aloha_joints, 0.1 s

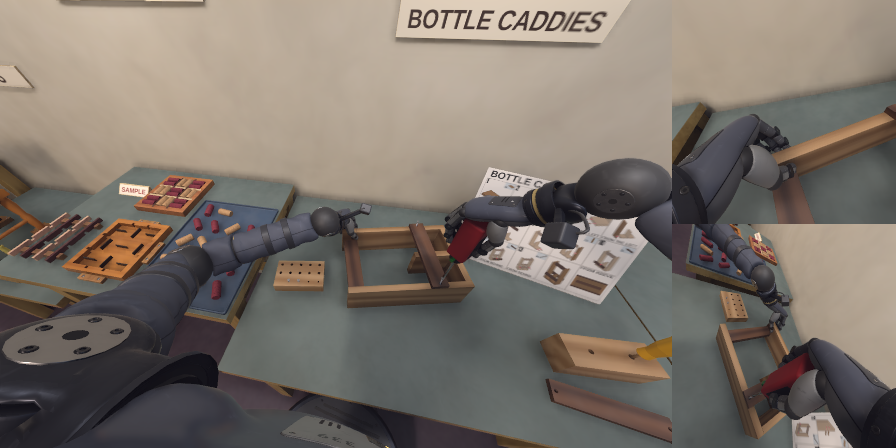R joints 87 54 -79 115 92 -62 0, 483 -125 286, 0 0 -100, 48 88 0, 36, tips 16 21 124, 21 73 125, 4 71 125, -13 69 121, -27 68 109. L joints 41 37 -57 100 21 -64 88, 606 134 86, 17 -39 -90, -92 -40 0, 13, tips 15 -30 124, 21 -58 125, 5 -59 125, -13 -60 121, -28 -58 109. Torso joints 741. Base. Head 20 47. Camera 125 27 652, 64 23 -73, 34 -94 0
[0.722, 0.640, -0.998, 1.739, 0.361, -1.118, 1.544, 0.14, 0.015, -0.030, 0.124, 0.021, -0.058, 0.125, 0.005, -0.059, 0.125, -0.013, -0.060, 0.121, -0.028, -0.058, 0.109, 1.518, 0.944, -1.375, 2.007, 1.611, -1.081, -0.003, 0.37, 0.016, 0.021, 0.124, 0.021, 0.073, 0.125, 0.004, 0.071, 0.125, -0.013, 0.069, 0.121, -0.027, 0.068, 0.109, 0.741, 0.000, 0.000, 0.000, 0.346, 0.820]

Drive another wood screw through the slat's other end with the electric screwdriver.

[0.721, 0.640, -0.998, 1.739, 0.360, -1.119, 1.546, 0.00, 0.017, -0.046, 0.119, 0.021, -0.051, 0.123, 0.004, -0.055, 0.123, -0.013, -0.058, 0.121, -0.027, -0.056, 0.109, 1.517, 0.949, -1.374, 2.009, 1.611, -1.081, -0.005, 0.22, 0.017, 0.056, 0.112, 0.020, 0.051, 0.119, 0.004, 0.060, 0.121, -0.012, 0.063, 0.119, -0.027, 0.069, 0.109, 0.741, 0.000, 0.000, 0.000, 0.346, 0.820]
